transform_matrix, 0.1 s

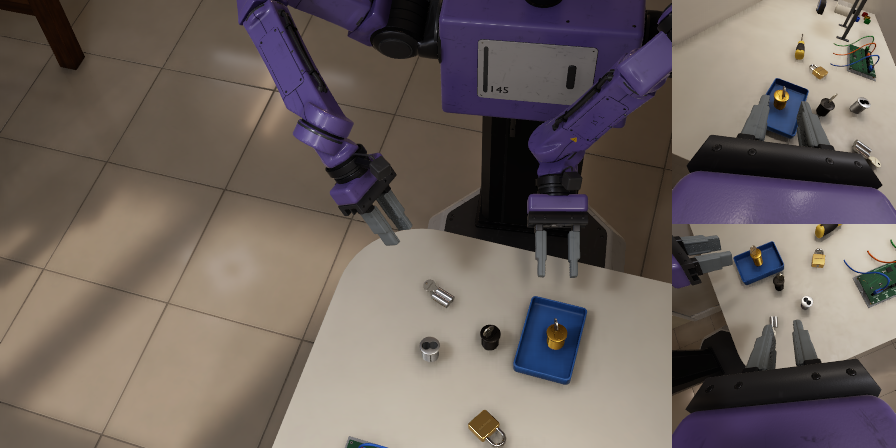R 474 -185 202, 30 55 -78, 92 -38 9, 27. L 451 75 105, 90 12 -42, 13 -99 0, 40. Camera 1318 47 1509, -53 -21 -82, -21 97 -11
right matrix: 0.244 0.921 0.304 0.474 0.746 -0.379 0.548 -0.185 0.620 0.093 -0.779 0.202; gripper: 0.027
left matrix: 0.413 0.128 0.902 0.451 0.053 -0.992 0.116 0.075 0.909 0.000 -0.417 0.105; gripper: 0.040

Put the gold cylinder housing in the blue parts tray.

done
